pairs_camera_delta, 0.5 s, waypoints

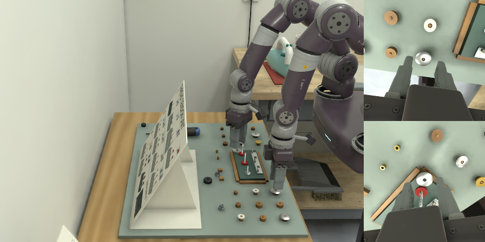R 192 71 1481, 0 90 44, 60 -35 72, 38. L 280 176 1276, -1 90 44, 0 -44 90, 38. Base. Camera 781, 0 -90 -44

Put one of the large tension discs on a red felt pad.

R: position x=+0 y=+22 z=+12 | L: position x=+0 y=+0 z=+0 | base forward=+0 left=+0 turn_left=+0.0
